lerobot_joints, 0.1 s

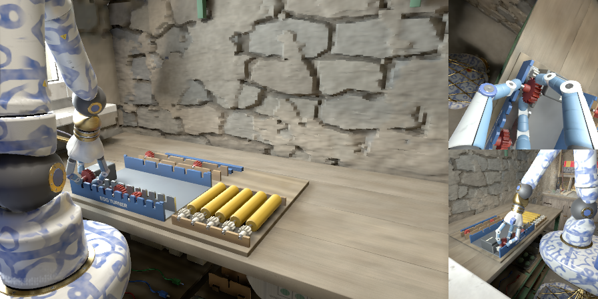R joints -24 7 5 141 54 23 -20, 329 239 67, 10 42 -90, 100 -4 9, 34, tips 0 -12 146, 27 16 146, -27 15 146. Torso joints 460. Base. Camera -223 -541 433, 81 49 -32, 51 -86 -3
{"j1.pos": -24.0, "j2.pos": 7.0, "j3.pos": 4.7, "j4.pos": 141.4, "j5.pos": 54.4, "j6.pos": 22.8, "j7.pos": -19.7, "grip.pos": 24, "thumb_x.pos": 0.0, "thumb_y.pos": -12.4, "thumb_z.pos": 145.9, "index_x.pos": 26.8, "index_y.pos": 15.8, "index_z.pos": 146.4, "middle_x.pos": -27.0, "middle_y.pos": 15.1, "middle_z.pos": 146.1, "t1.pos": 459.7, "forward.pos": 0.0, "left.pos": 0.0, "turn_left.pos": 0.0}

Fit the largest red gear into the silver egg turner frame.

{"j1.pos": -23.1, "j2.pos": 8.7, "j3.pos": 5.6, "j4.pos": 142.0, "j5.pos": 58.5, "j6.pos": 21.4, "j7.pos": -24.3, "grip.pos": 13, "thumb_x.pos": 0.0, "thumb_y.pos": -5.7, "thumb_z.pos": 142.9, "index_x.pos": 14.1, "index_y.pos": 10.3, "index_z.pos": 142.4, "middle_x.pos": -15.4, "middle_y.pos": 9.2, "middle_z.pos": 142.4, "t1.pos": 459.7, "forward.pos": -0.1, "left.pos": -0.1, "turn_left.pos": 0.0}
